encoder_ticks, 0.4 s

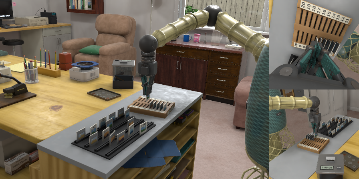R joints 116 32 66 111 110 75 156, 662 -36 109, -3 0 -100, -100 -9 3, 2. Torso joints 481. Camera 123 1116 550, 44 -84 -32, -88 -48 3
3370,2409,2803,3305,3298,2901,3826,2,481

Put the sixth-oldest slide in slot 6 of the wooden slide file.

3350,2401,2784,3310,3278,2878,3832,0,481
